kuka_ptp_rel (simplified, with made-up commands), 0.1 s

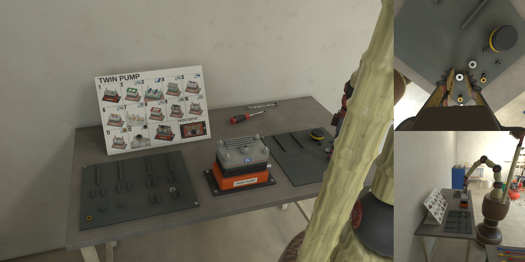R joints 26 16 36 92 1 36 -78, 522 -233 833, 0 1 -100, 79 -62 0, 29. Torso joints 175. Base. Camera -275 417 1582, 80 -12 -59, -15 -99 0

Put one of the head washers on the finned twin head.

PTP_REL {A1 -0.02, A2 0.07, A3 -0.02, A4 -0.07, A5 0.02, A6 0.07, A7 0.26}
GRIP(15.6)
